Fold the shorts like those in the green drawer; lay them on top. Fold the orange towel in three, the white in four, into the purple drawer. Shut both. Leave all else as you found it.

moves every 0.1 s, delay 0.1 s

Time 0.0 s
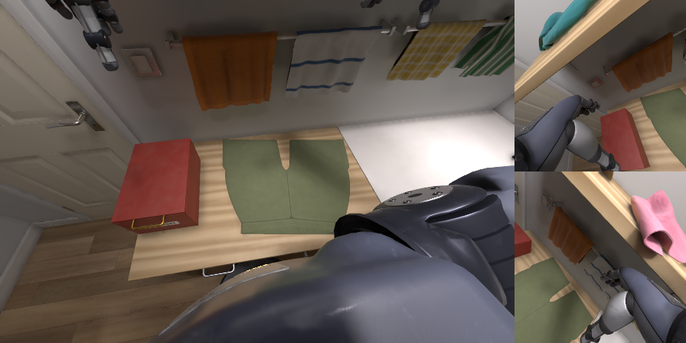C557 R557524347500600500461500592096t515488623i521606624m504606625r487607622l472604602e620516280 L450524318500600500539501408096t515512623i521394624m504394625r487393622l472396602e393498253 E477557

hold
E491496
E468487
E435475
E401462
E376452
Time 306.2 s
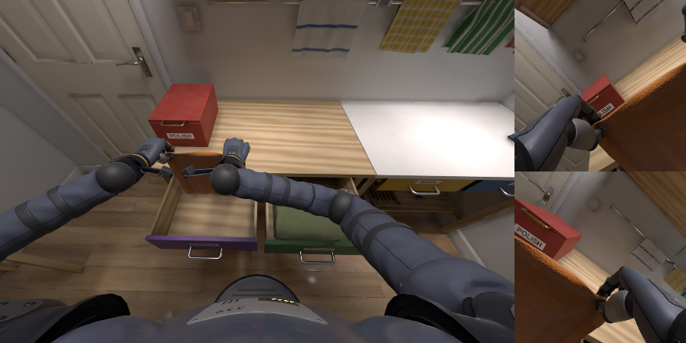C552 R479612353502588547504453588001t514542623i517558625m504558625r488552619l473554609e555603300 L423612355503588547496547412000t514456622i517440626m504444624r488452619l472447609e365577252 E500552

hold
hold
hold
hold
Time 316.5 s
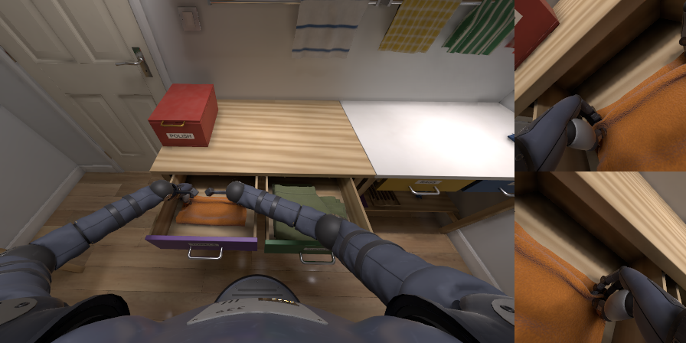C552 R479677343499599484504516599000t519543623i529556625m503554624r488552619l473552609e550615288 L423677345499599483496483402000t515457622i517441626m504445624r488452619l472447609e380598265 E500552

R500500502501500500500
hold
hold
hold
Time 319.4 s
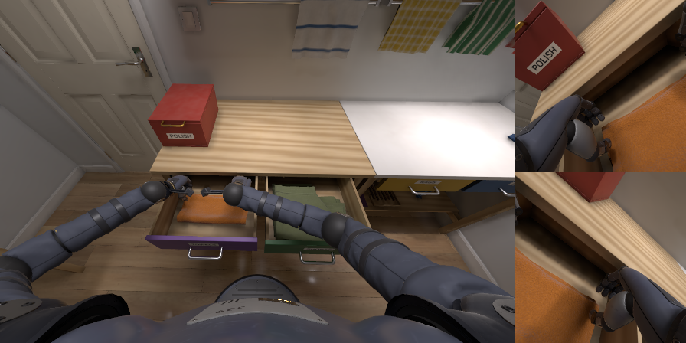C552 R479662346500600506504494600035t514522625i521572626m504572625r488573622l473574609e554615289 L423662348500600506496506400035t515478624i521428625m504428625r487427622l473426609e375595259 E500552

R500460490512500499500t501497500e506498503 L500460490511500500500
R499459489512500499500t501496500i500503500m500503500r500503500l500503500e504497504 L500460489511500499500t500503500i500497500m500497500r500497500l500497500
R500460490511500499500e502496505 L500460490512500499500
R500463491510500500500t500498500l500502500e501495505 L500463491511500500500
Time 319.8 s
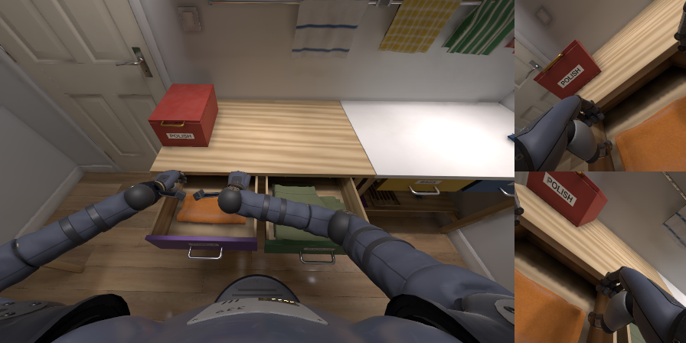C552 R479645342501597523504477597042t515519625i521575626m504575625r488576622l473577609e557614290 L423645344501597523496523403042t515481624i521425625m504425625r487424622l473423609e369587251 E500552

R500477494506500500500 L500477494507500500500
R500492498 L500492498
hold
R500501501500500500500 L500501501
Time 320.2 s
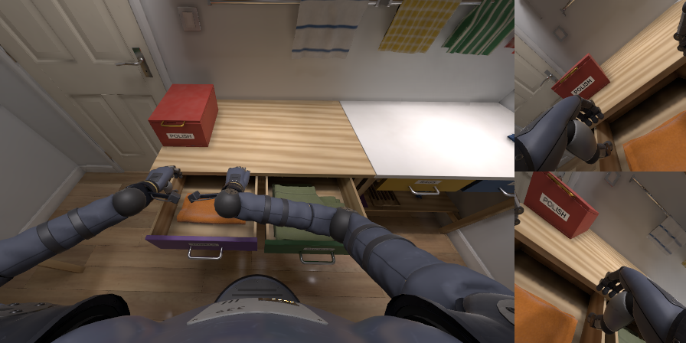C552 R479636341501595531504469595044t515517625i521576626m504576625r488577622l473579609e557612292 L423636343501595531496531405044t515482624i521424625m504424625r487423622l473422609e366581247 E500552

hold
R502498500 L502497500t500501500l500499500
R507486502502500500500 L507485502502500500500
R513472505504500500500 L513473505504500500500
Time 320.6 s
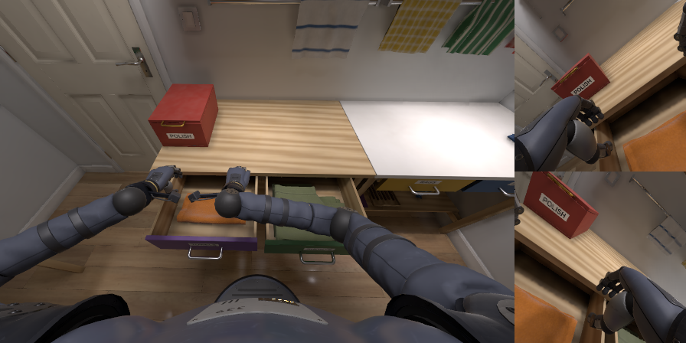C552 R480636341501595531504469595044t515517625i521576626m504576625r488577622l473579609e557612292 L423636343501595531496531405044t515482624i521424625m504424625r487423622l473421609e366582248 E500552

R516465506505500500500 L516466506504500500500
R518464506505500500500t500499500i500501500m500501500r500501500l500501500e513488511 L518464506504500500500t500501500i500499500m500499500r500499500
R519465506504500499500e514486512 L519464507504500500500
R521464508504500499500e516486510 L521464508504500500500
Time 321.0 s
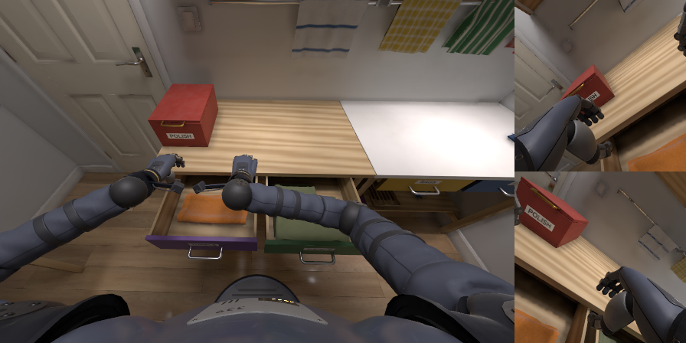C552 R486621343501593538504462593044t515517625i521577626m504577625r488577622l473579609e562609295 L430621345501593537496537407045t515483624i521423625m504423625r487423622l473421609e367582251 E500552

R524463509504500500500e518486509 L524463508504500500500
R528463510503500500500e521485508 L528463509504500500500e515514530
R530462510503500500500e523484508 L531462510503500500500
R532461511503500500500e525482507 L533461511503500500500
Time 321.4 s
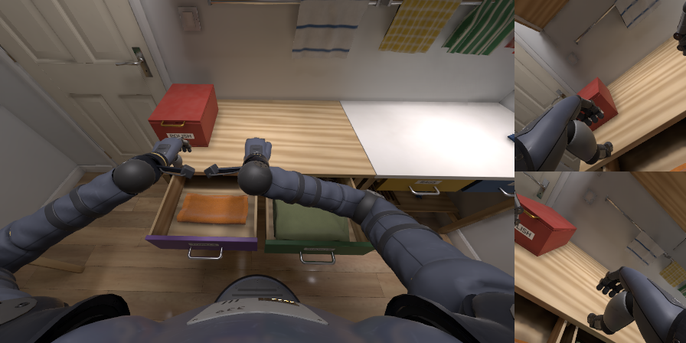C552 R497605347502591542503458591045t515517625i521577626m504577625r488578622l473580609e570603299 L441605349501590543496543410046t515484624i521423625m504423625r487422622l473421609e372588261 E500552

R533461512503500500500 L533462511503500500500
R533461512503499500500 L533461511503499500500
R533461511503499500500 L534461511503499500500
R534461511503500500500 L534461511503500500500
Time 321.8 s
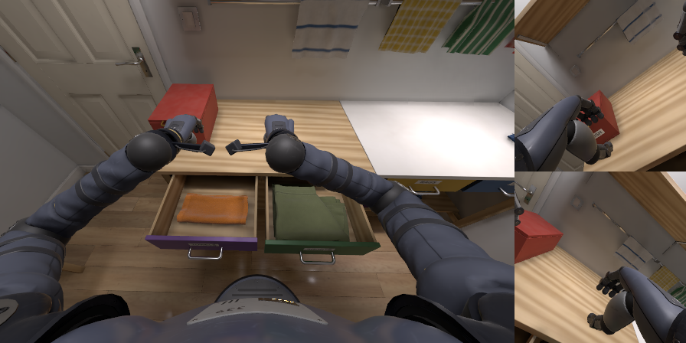C552 R511588352501589546503454589045t515517625i521577626m504577625r488578622l473580609e581595301 L455588354501589546497546411046t515484624i521423625m504423625r487422622l473421609e384593279 E500552

R534461512503500500500e526478501 L534460511503500500500
R533461512503500499500 L534461511503500500500
R534461512503500499500 L534461511503499500500e537479538
R534461512503499500500 L533461511503499500500
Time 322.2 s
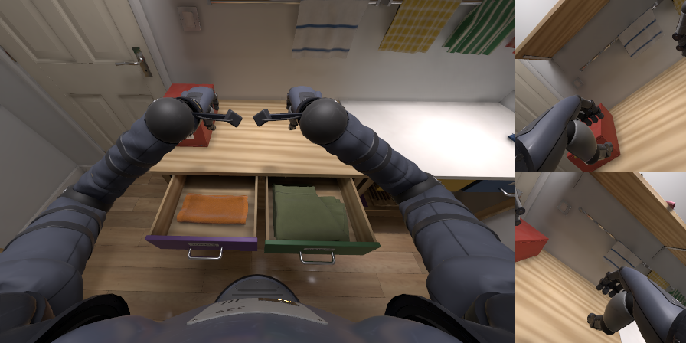C552 R526571357502586550502450586045t515517625i521577626m504577625r488578622l473580609e591586301 L470572359501587550497550413046t515484624i521423625m504423625r487422622l473421609e401589298 E500552

R534461511503499500500 L533460511504500500500
R533461511503500500500 L534461511504500500500
R533461512503500500500 L533461511
R531463511503500500500 L531464510503500499500
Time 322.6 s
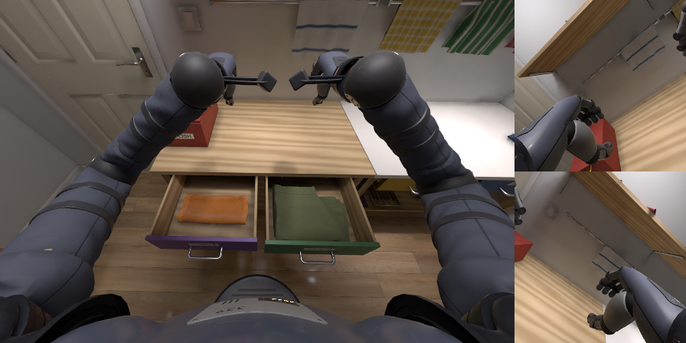C552 R540555362501584554501446584045t515517625i521577626m504577625r488578622l473580609e600578299 L484555364501584554498554416046t515484624i521423625m504423625r487422622l473421609e417578311 E500552

R520477506 L519477506
R507492502501500500500 L507492502
hold
hold
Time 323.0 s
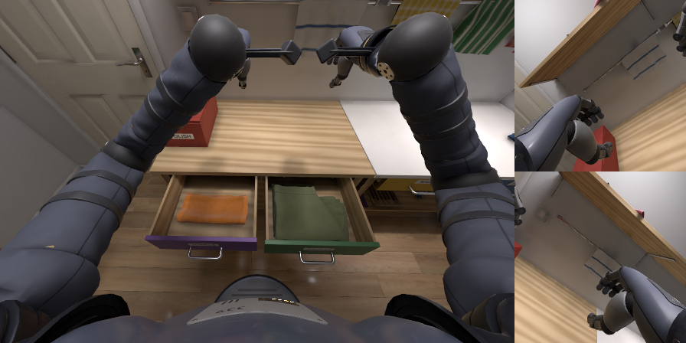C552 R547547365501583555501444583045t515517625i521577626m504577625r488578622l473580609e604573298 L491547366501583556498556417046t515484624i521423625m504423625r487422622l473421609e426571316 E500552

L499500500
hold
hold
R500500500
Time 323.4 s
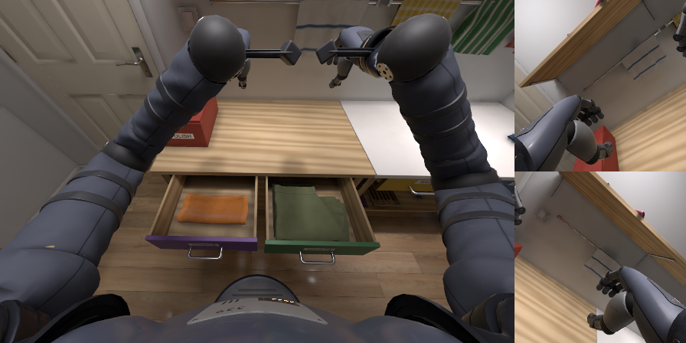C552 R547547365501583556501444583045t515517625i521577626m504577625r488578622l473580609e604573298 L491547366501583556498556417046t515484624i521423625m504423625r487422622l473421609e427571315 E500552

hold
hold
hold
hold
B501500494
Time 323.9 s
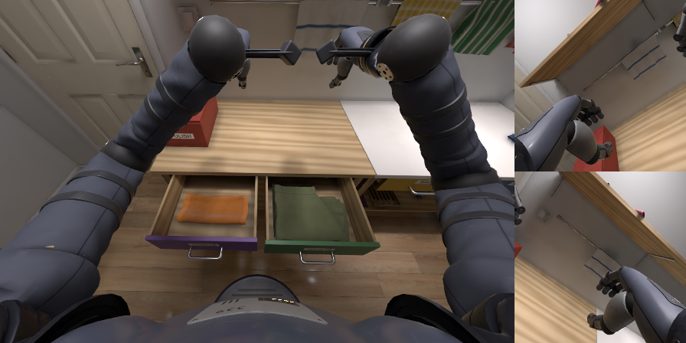C552 R547547365501583556501444583045t515517625i521577626m504577625r488578622l473580609e604573298 L491547366501583556498556417046t515484624i521423625m504423625r487422622l473421609e427571315 E500552

B501500485
B502500473
L503499500 B503500462
R503500499 B505500452
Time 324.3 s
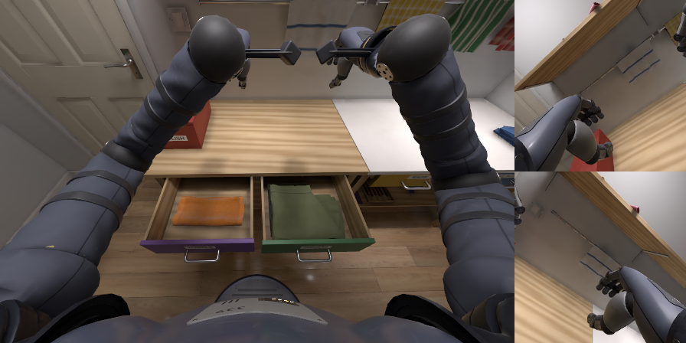C552 R547547365501583556501444583045t515517625i521577626m504577625r488578622l473580609e604573298 L491547366502583556499556417046t515484624i521423625m504423625r487422622l473421609e427571315 E500552

L502500500 B505500443
B506500436
L501500499 B506500429
R501500499 B507500425
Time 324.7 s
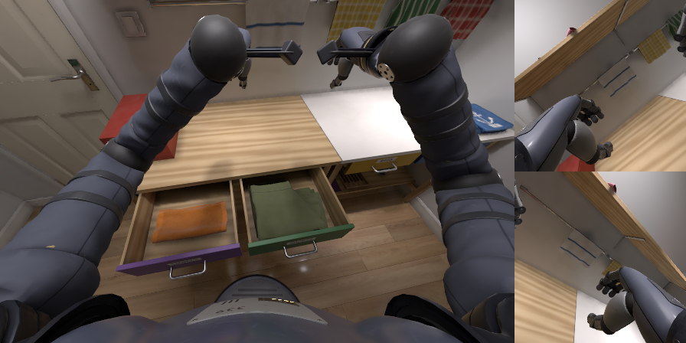C552 R547547365501583556501444583045t515517625i521577626m504577625r488578622l473580609e602573300 L491547366501583556498556417046t515484624i521423625m504423625r487422622l473421609e425571313 E500552

B507499421
B508499419
B508499419
B507499421
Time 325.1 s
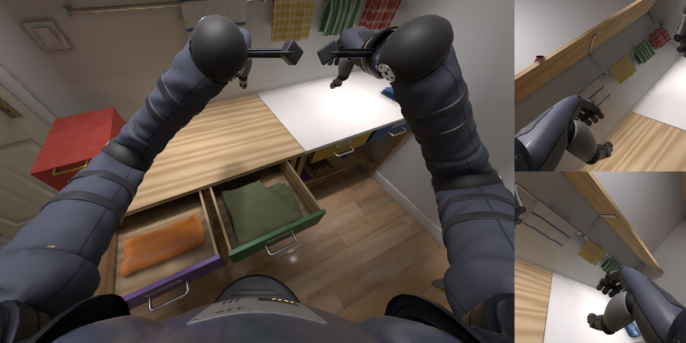C552 R548547365501583556501444583045t515517625i521577626m504577625r488578622l473580609e602574300 L491547366501583556498556417046t515484624i521423625m504423625r487422622l473421609e424571313 E500552

B507499423
L500499499 B506499428
B506500434
B505500442
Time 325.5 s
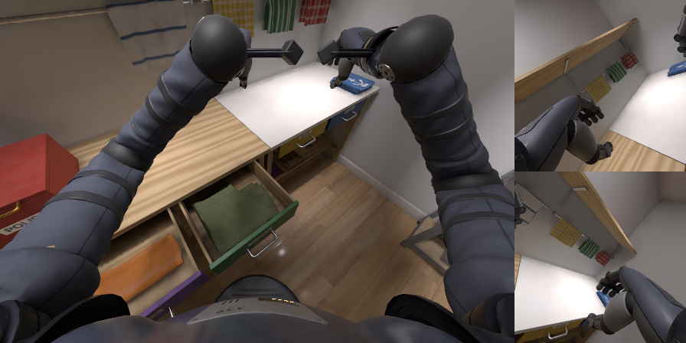C552 R548547365501583556501444583045t515517625i521577626m504577625r488578622l473580609e602574300 L492547366501583556498556417046t515484624i521423625m504423625r487422622l473421609e425571314 E500552

B505500450
L498500500 B504500459
R498499500 B503500469
Re502497500 B502500480
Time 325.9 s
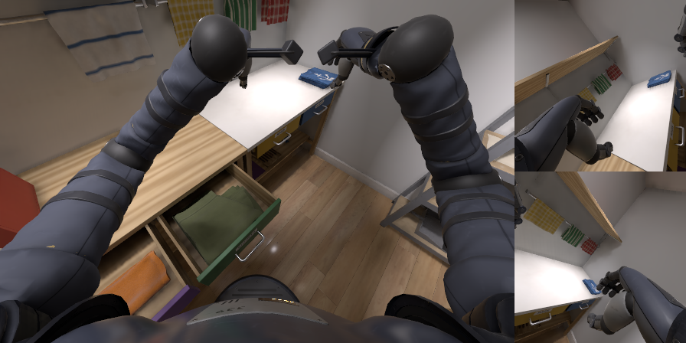C552 R547547365501583556501444583045t515517625i521577626m504577625r488578622l473580609e603574298 L491547366501583556498556417046t515484624i521423625m504423625r487422622l473421609e426571315 E500552

L498500499
R498500500 B507500499
B519500501
R499501503500500500500 B533500500
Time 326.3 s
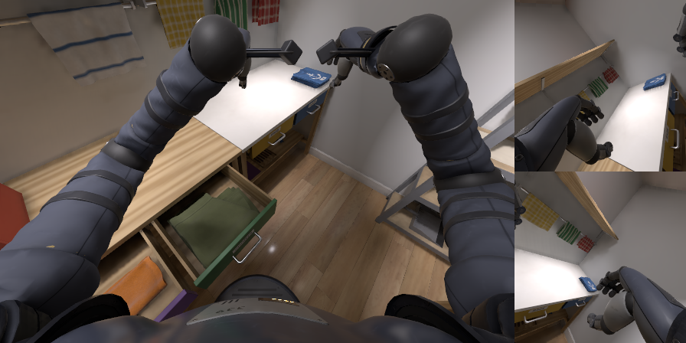C552 R547546365501583556501444583045t515517625i521577626m504577625r488578622l473580609e605573298 L491546366501583556498556417046t515484624i521423625m504423625r487422622l473421609e427571316 E500552

B546500500
L500503506 B555500500
B560500500
B560500499
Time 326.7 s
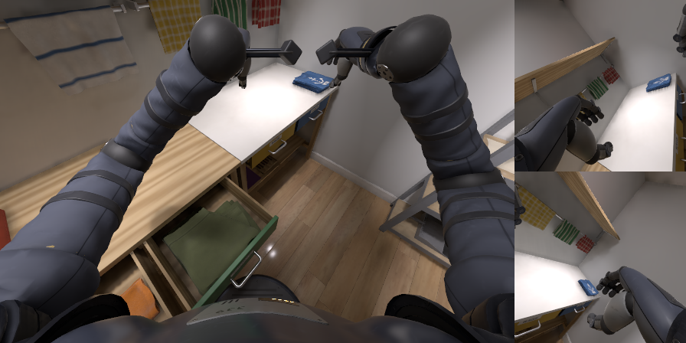C552 R547547365501583556501444583045t515517625i521577626m504577625r488578622l473580609e604573294 L491547366501583556498556417046t515484624i521423625m504423625r487422622l473421609e427571312 E500552

B557500499
B549500500
B538500500
B525500500
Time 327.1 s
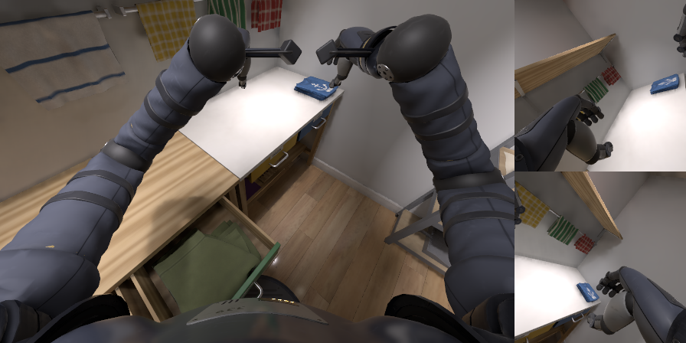C552 R547547365501583556501444583045t515517625i521577626m504577625r488578622l473580609e605573294 L491547366501583556498556417046t515484624i521423625m504423625r487422622l473421609e427571312 E500552

hold
B503500506
B503500515
B506500528
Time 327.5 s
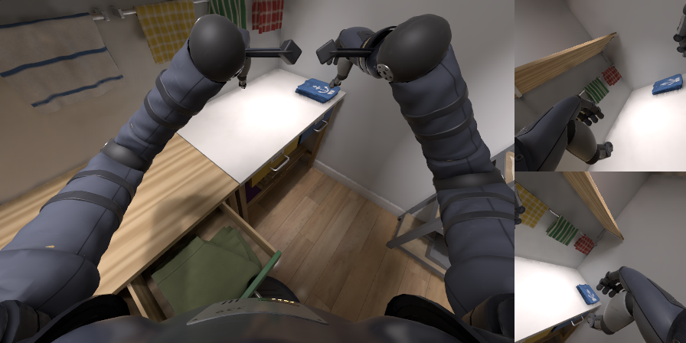C552 R547547365501583556501444583045t515517625i521577626m504577625r488578622l473580609e605573297 L491546366501583556498556417046t515484624i521423625m504423625r487422622l473421609e427571316 E500552

R498502504 B509500539
R497502504 L497502504500499500500 B512500549
B515501558
B516501566
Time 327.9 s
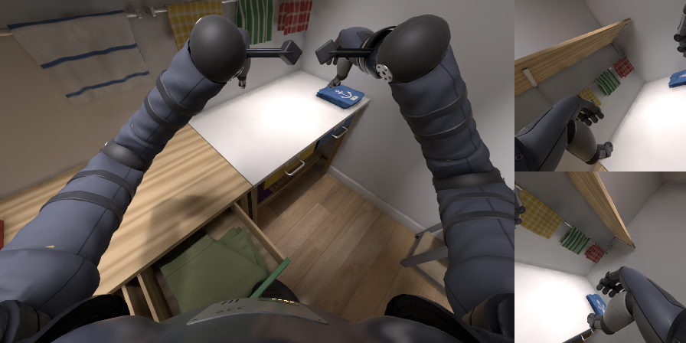C552 R547547365501583556501444583045t515517625i521577626m504577625r488578622l473580609e606573294 L491547366501583556499556417046t515484624i521423625m504423625r487422622l473421609e429571316 E500552

R498499499 B517501571
L498500500 B518501575
B519501579
B520501581
